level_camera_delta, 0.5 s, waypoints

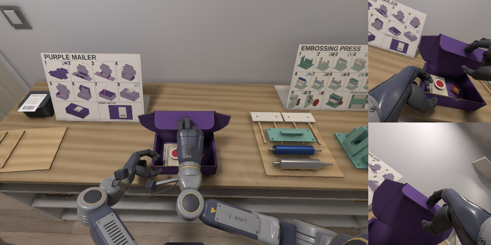R 1 481 366, 1 52 86, 1 -86 52, 45, tips 15 19 124, 24 77 126, 6 81 126, -9 40 65, -22 40 58. L -93 575 295, 77 57 27, 33 1 -94, 38, tips 15 -20 124, 24 -74 125, 7 -74 125, -10 -40 65, -21 -39 59. Base. Head 0 50. Camera 658, 0 77 64, 100 0 0

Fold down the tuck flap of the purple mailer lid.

R500521515498500500491t500500500i500494500m500490499r500500500l501499501 L499502500499500500502t500501500i500499500m498498501r500500501l500500501 B500500500
